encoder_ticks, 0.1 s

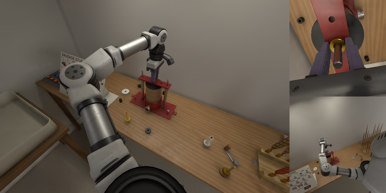R joints -40 105 85 86 75 96 72, 796 -48 222, 0 0 -100, -87 49 0, 27. Torso joints 603. Base. Camera 251 1 617, 71 1 -70, 1 -100 0
1598,3245,3018,3024,2900,3135,2864,27,603,0,0,2048

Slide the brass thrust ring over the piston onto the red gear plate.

1597,3241,3022,3027,2903,3129,2863,0,603,0,0,2048
